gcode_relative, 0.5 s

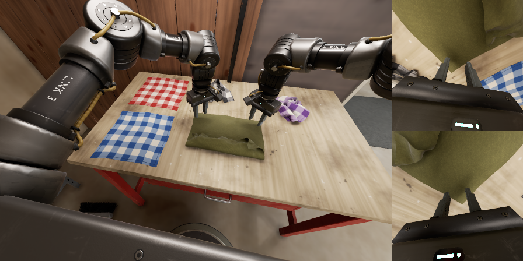R 609 -156 873, 0 0 -100, 67 74 0, 37. L 610 86 873, 0 0 -100, -68 73 0, 37. Base. Camera 126 14 1339, 63 12 -77, 18 -98 0

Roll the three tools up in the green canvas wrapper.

T1 G91 G1 X8.3 Y-4.2 Z-4.9 A0.1 B-0.1 C-18.3 S36.7
T2 G91 G1 X9.7 Y2.8 Z-4.9 A0.0 B0.2 C18.3 S36.8
